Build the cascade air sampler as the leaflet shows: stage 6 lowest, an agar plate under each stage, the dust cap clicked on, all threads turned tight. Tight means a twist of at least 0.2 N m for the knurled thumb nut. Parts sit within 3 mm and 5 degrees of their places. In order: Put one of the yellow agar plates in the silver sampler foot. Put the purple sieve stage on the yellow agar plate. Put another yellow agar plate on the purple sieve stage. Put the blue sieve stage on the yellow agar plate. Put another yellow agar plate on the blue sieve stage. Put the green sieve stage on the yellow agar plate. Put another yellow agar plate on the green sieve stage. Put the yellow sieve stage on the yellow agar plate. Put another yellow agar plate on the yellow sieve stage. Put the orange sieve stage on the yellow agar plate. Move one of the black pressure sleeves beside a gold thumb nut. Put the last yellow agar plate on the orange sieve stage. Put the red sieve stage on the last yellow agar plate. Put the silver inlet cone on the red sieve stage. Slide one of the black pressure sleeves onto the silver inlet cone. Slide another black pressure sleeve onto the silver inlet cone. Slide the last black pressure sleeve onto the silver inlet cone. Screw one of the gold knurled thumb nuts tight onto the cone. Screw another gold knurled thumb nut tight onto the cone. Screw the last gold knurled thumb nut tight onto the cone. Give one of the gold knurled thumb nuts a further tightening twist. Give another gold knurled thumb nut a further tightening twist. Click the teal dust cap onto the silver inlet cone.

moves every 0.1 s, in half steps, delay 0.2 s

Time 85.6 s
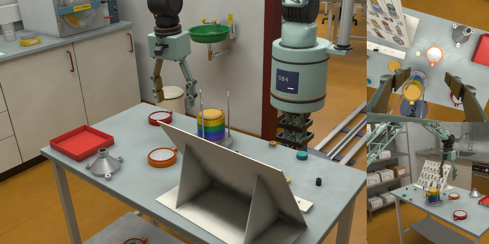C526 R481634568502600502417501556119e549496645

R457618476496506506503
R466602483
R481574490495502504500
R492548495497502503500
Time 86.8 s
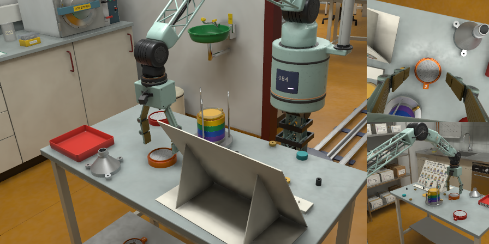C526 R467670560500600500421500561126e536525635

R497532499
R500524500498500501475
hold
R500504500
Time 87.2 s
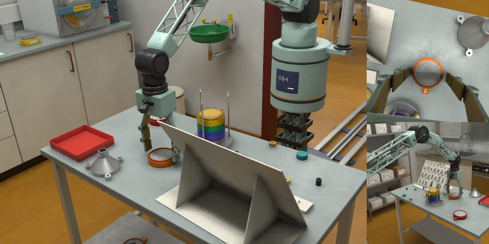C526 R467678561500600500421500561126e534530633

hold
hold
hold
hold
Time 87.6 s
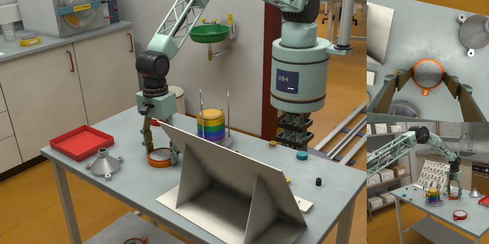C526 R467680561500600500421500561107e534531633

R500502500500500500493
R500502500500500500504
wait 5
R500484500
R500466500
R500438500
R500418500
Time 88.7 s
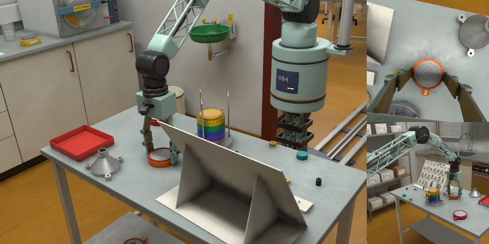C526 R467679561500600500421500561107e534530634

R501390502502500499500
R500372500
R505362502
R513364506
